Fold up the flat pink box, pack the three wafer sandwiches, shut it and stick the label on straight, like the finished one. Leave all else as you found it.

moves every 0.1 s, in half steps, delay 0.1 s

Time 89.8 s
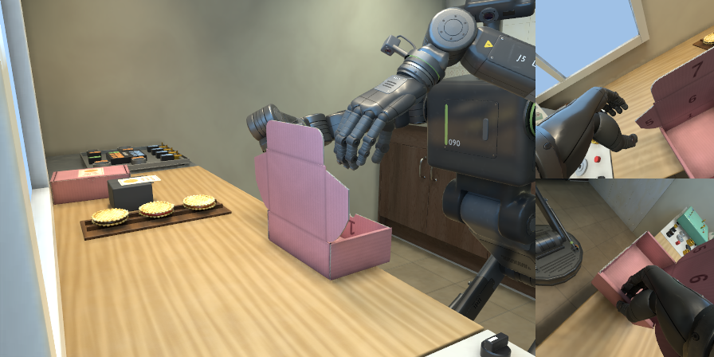C514 R517581491494599512568513428004t516537623i522558625m504554625r487552622l472554609e535545567 L538535420484598515587507548052t515486624i521420626m504420625r487419622l473417609e636522401

Rt504537479i498477489m501487493r500499499l500499500 L501498503500500500500
Rr501493497 L501498503
hold
hold
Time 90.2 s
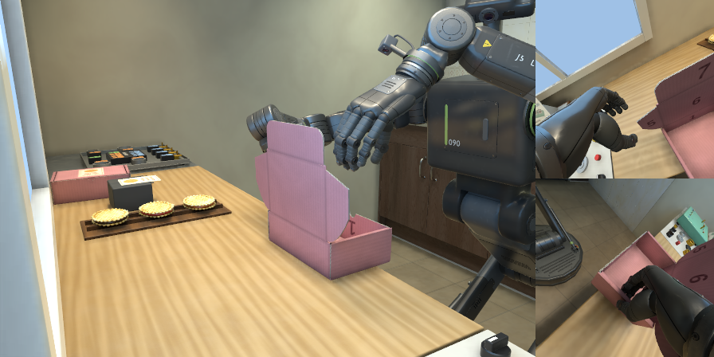C514 R517581491494599512568513428004t517537623i522557625m505554625r488550621l472553609e535545567 L538534420484598515587507549052t515486624i521420626m504420625r487419622l473417609e636522401

Rr501497499
R503498503 L500498504
R504498506 L502498505
L502498505
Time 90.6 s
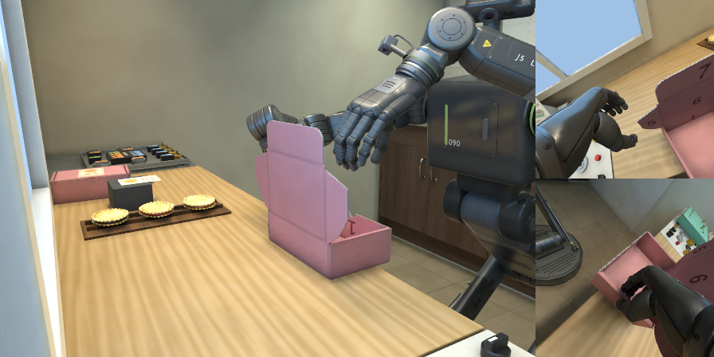C514 R517581491494599512568513428004t517537623i522557625m506554625r488550622l472553609e535545567 L538534420484598515587507549052t515486624i521420626m504420625r487419622l473417609e636522402

hold
hold
B502499503
B508495513
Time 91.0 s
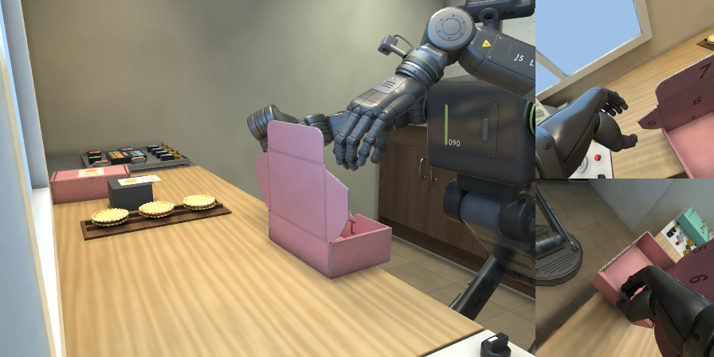C514 R517581491494599512568513428004t517537623i522557625m506554625r488550622l472553609e534545568 L538534420484598515587507549052t515486624i521420626m504420625r487419622l473417609e636522402

B517489529
Rt502537479r500497498 B528483546
B536478559
B543475568
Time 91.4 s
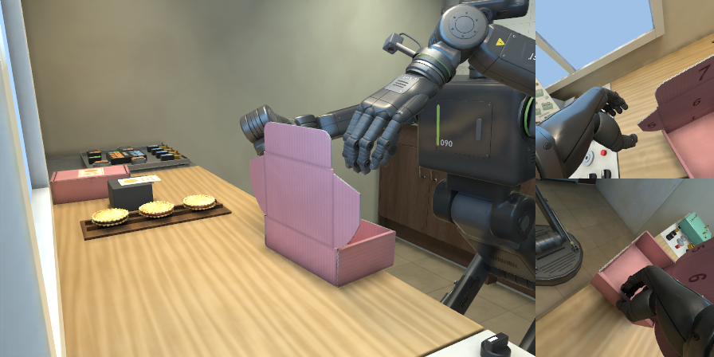C514 R512581477492599511576513436004t517537623i522557625m506554625r488550621l472553609e519545554 L540534409482598513581507558052t515486624i521420626m504420625r487419622l473417609e639522402

Rr501495497 B545474572
B545475572
B539477564
B532481553
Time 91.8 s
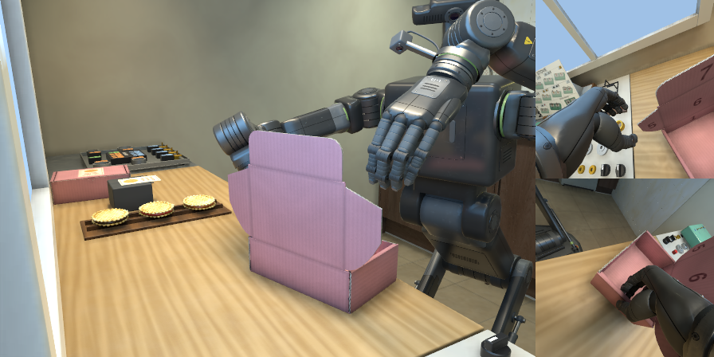C514 R503581450491599510587513453004t517537623i522557625m506554625r488550621l472553609e497545528 L545535389481598509568506573052t515486624i521420626m504420625r487419622l473417609e644522402

B523486539
B514492523
hold
hold
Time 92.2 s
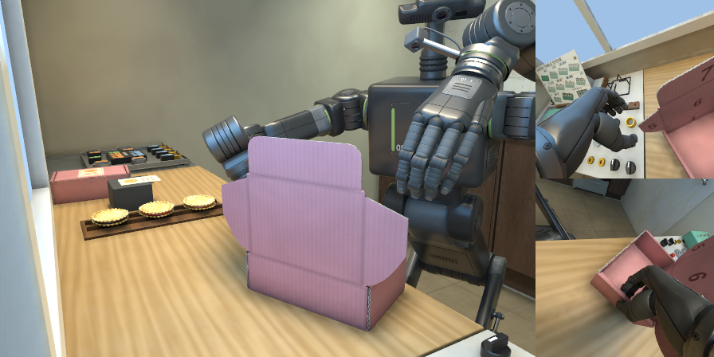C514 R502581440490599509590513459004t517537623i522557625m506554625r488550621l472553609e489545517 L549534382480598508562507578052t515486624i521420626m504420625r487419622l473417609e647522403

hold
hold
hold
hold
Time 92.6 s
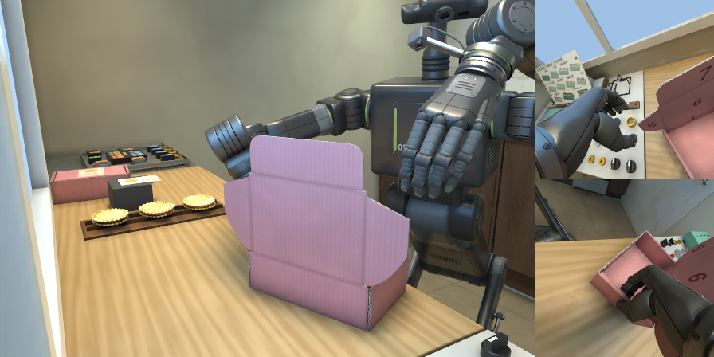C514 R503581440490599509590513459004t517537623i522557625m506554625r488550621l472553609e490545517 L549534382480598508562507578052t515486624i521420626m504420625r487419622l473417609e647522403

hold
hold
hold
hold
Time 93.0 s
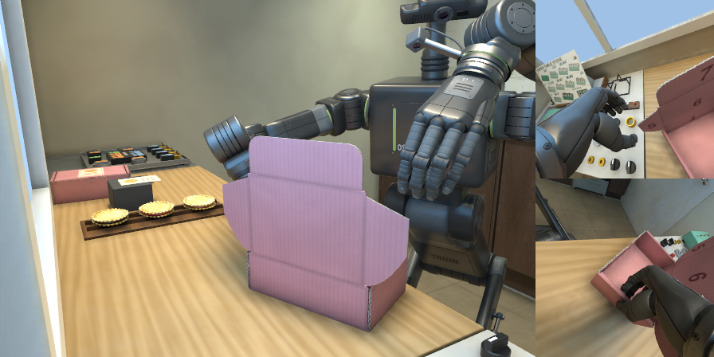C514 R503581440490599509590513459004t517537623i522557625m506554625r488550621l472553609e490545517 L549534382480598508562507578052t515486624i521420626m504420625r487419622l473417609e647522403

hold
Rt500520492i498488495m499493497r500498499
R502498501t500499500i500499500m500499500r500499500
Ri500501500m500501500r500501500l500501500
Rt500499500i501502500m501502500r500502500l500502500
Rt500500499i500502500m501503500r500503500l500503500
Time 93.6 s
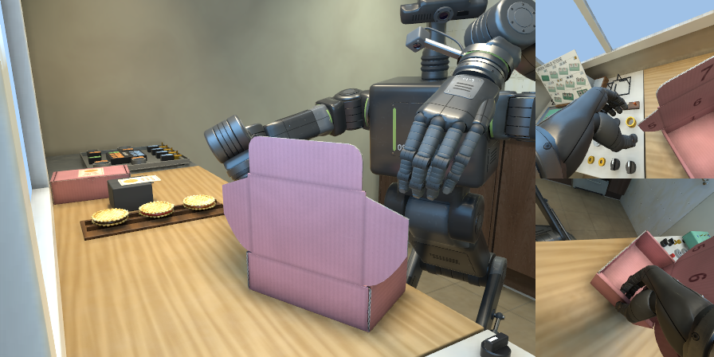C514 R503581440489599509590513459008t517534624i522559625m505555625r488551621l472554609e490545517 L549534382480598508562507578052t515486624i521420626m504420625r487419622l473417609e647522403

Rt500499499i500503500m501503500r500503500l500504500
Rt499492500i500510500m500510500r500509500l500509500
Rt499491501i500510500m499510500r500514500l500513500
Rt499494501i499506500m498508500r500513501l500509500
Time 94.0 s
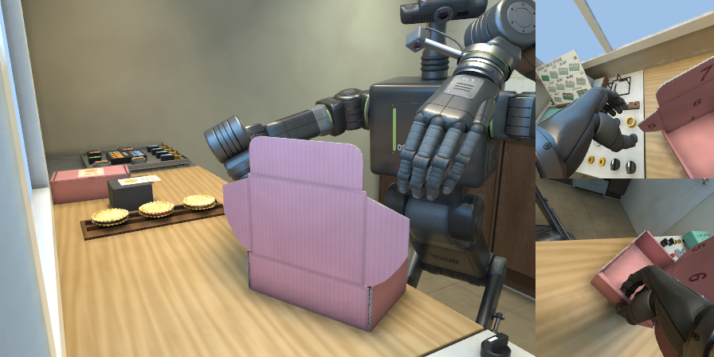C514 R503581440489599509590513459023t516528624i522567625m506564625r488560621l472563609e490545517 L549534382480598508562507578052t515486624i521420626m504420625r487419622l473417609e647522403

Ri499500500l500508500
Rt499500500l500504500
R502498501r500501500
hold
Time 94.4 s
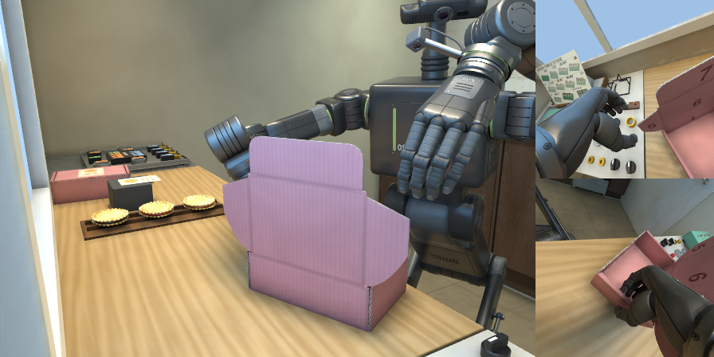C514 R503581440489599509590513459027t515526624i521568625m504568625r488568622l472570609e490545517 L549534382480598508562507578052t515486624i521420626m504420625r487419622l473417609e647522403

R504498502
R504480502t500494500i500506500m500506500r500506500l500506500
R502448501t500488500i500512500m500512500r500512500l500511500
R494428515498504499500t500495500i500505500m500505500r500505500l500505500
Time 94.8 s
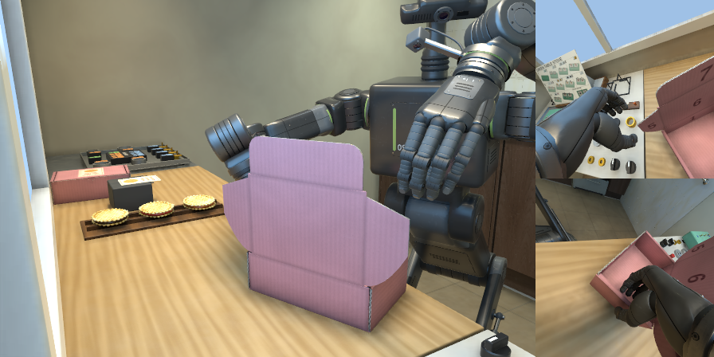C514 R503577440489599509590513459038t515521624i521573625m504573625r488574622l472576610e490543516 L549534382480598508562507578052t515486624i521420626m504420625r487419622l473417609e647522403

R479436543498514499500t500493500i500506500m500506500r500506500l500506500
R463456576500524500500t500491500i500509500m500509500r500509500l500509500
R450468596497530501500t500485500i500515500m500515500r500515500l501511499
R444474605497534501500t500483500i500517500m500517500r500517500l501511497e462498619
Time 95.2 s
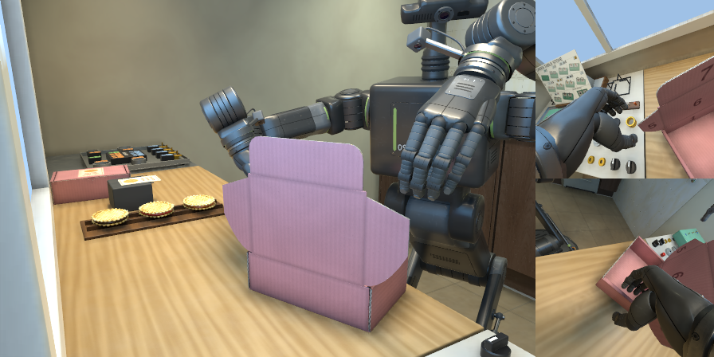C514 R497567452490599509584513447060t515509624i521585625m504585625r487586622l472588609e484541529 L549534382480598508562507578052t515486624i521420626m504420625r487419622l473417609e647522403

R444476606498536499500t500482500i500517500m500517500r500515499l500513495e470494620
R445480607498542499500t500485499i500511500m500514500r500514499l499512495e480492628
R446486605497548501500m500509500l499508496
R445494603496556500500i500503499r500505500l500504498
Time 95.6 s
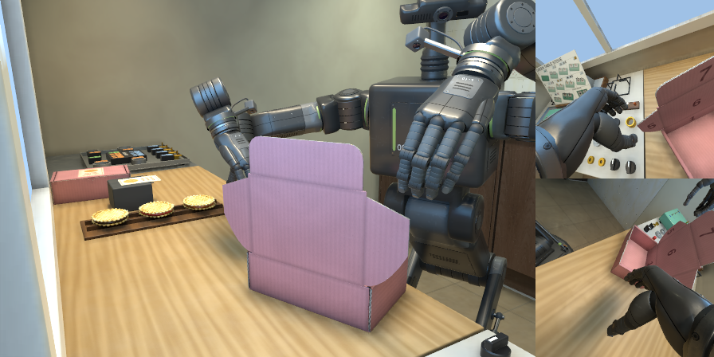C514 R486563473492599509565512425096t515490624i521602625m504604625r487604621l472601604e479540555 L549534383480598508562507578052t515486624i521420626m504420625r487419622l473417609e647522403

R445502603496566500500
R445510603496576500500
R445514603495582502500i500501500
R445516603495584502500
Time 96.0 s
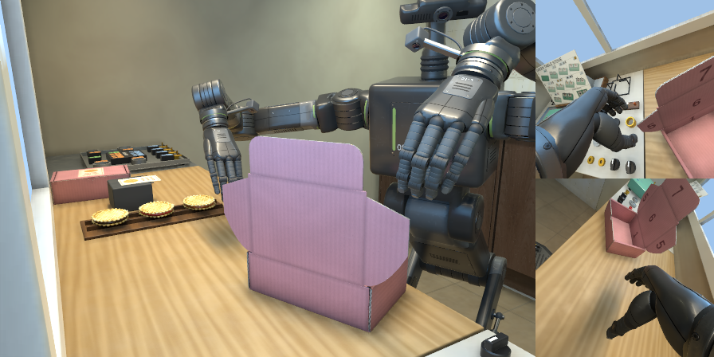C514 R475565493496600508522509403096t515489623i521604624m504605625r487606621l472603603e484537584 L549534383480598508562507578052t515486624i521420626m504420625r487419622l473417609e647522403

R446516601495586502500
R446516601495586502500
R446516601495586502500
R448516602495584502500
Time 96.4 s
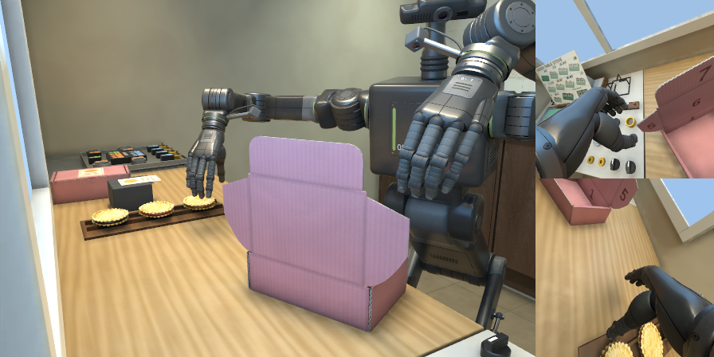C514 R464569513499600506463505407096t515489623i521604625m504605625r487606621l472603603e496525607 L549534383480598508562507578052t515486624i521420626m504420625r487419622l473417609e646522403

R449516600495584502500e559450560
R449516600495584502500e552460546
R452514592492580503500
R462510573495564502500
